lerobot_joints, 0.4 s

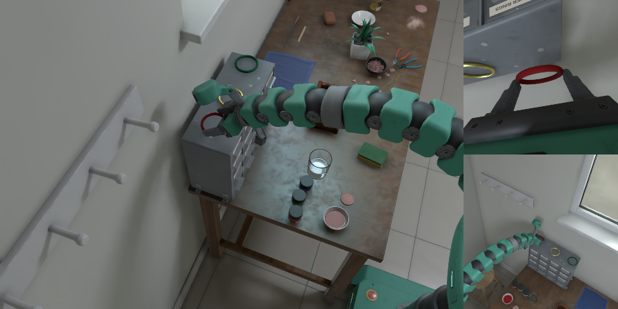R joints -2 17 5 14 -7 7 0, 877 -66 1126, 74 -5 -67, 7 100 0, 78. Torso joints 399. Camera 534 576 2069, 23 -50 -84, -92 -38 -2
{"j1.pos": -1.7, "j2.pos": 17.3, "j3.pos": 5.0, "j4.pos": 14.5, "j5.pos": -6.5, "j6.pos": 7.3, "j7.pos": 0.2, "grip.pos": 71, "t1.pos": 398.9}

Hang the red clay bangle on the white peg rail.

{"j1.pos": -1.6, "j2.pos": 16.6, "j3.pos": 4.5, "j4.pos": 15.4, "j5.pos": -6.8, "j6.pos": 6.5, "j7.pos": 0.5, "grip.pos": 68, "t1.pos": 398.9}
